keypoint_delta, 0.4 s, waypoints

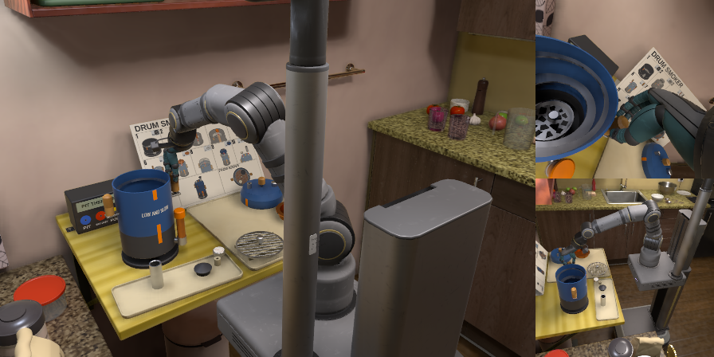R -254 511 1105, -1 100 -2, -46 2 89, 21, tips 13 21 105, 20 54 105, 6 55 105. Base. Camera 718, 0 43 90, 100 0 0

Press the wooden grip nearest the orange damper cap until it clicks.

R500483495506501498498500512t500496500i500505500m500504500 B500500500
